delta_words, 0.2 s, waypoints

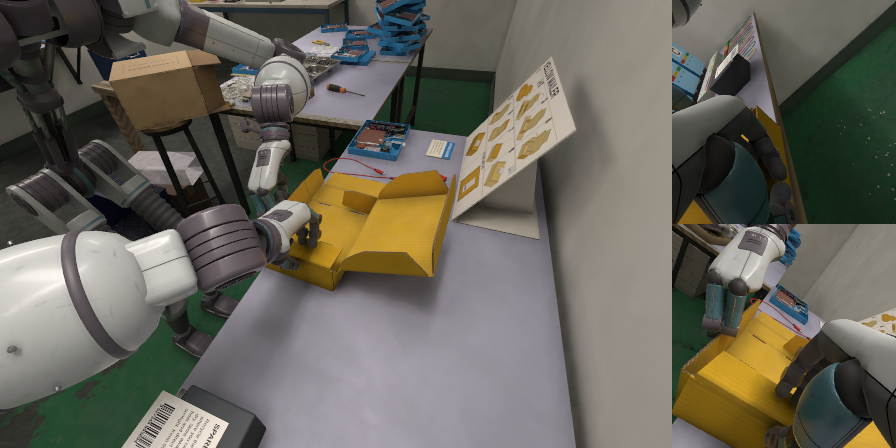R -96 452 393, 11 97 20, 40 -23 89, 34, tips 21 31 153, 30 86 155, 6 85 154. L -159 491 549, 22 97 -9, 28 3 96, 0, tips 24 -45 134, 27 -71 135, 9 -54 93. Base. Camera 533, -4 70 72, 100 5 0

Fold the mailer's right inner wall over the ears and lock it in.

R down 2 tipaway 0 open 2t500499500i500502500m500503501 L right 12 down 4 near 6 tipaway 0t500500500i500500500m500500500 B500500500
